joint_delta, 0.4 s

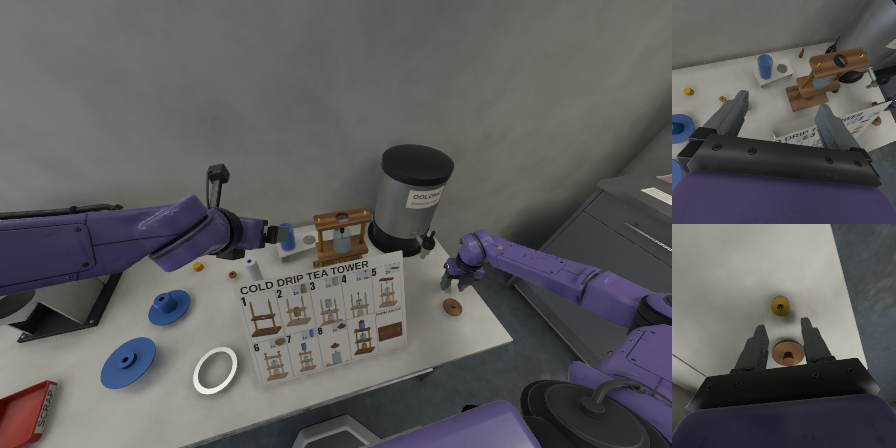R joints 55 83 100 93 63 77 9, 427 -501 41, 0 0 -100, -34 -94 0, 47. L joints 152 35 50 127 76 47 56, 490 50 388, 64 -30 -71, -42 -91 0, 94. Torso joints 772. Base. Camera 130 -21 731, 69 -18 -70, -25 -97 0

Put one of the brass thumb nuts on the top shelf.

R447428559400487502464500 L499499499501497499503500 T501 B500500500
